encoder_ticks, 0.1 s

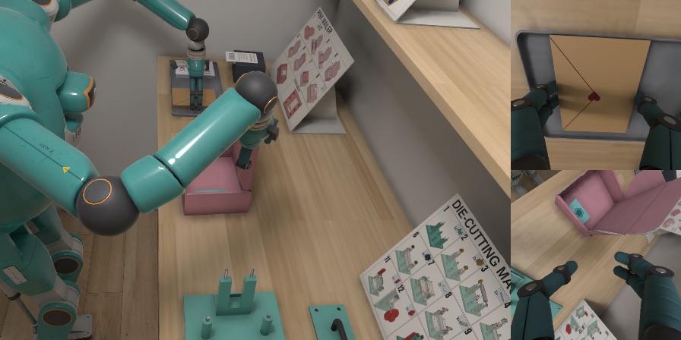R joints 74 71 -33 91 104 -88 -15, 531 -244 1099, 20 47 -86, 55 68 50, 53, tips 0 -36 145, 12 35 147, -12 34 146. L joints 77 79 -84 91 94 -66 -63, 477 400 840, 2 -1 -100, 3 100 -1, 105, tips 0 63 146, 12 -59 147, -12 -59 147. Torso joints 471. Base. Camera 292 -1074 1723, 22 75 -62, 97 -18 13
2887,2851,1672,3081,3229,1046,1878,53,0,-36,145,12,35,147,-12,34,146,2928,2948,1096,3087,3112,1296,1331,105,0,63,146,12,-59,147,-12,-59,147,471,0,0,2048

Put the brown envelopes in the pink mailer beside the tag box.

2886,2852,1673,3082,3230,1047,1878,54,0,-36,145,12,35,147,-12,34,146,2943,2964,1107,3100,3122,1272,1331,90,0,47,148,12,-47,148,-12,-47,148,471,0,0,2048
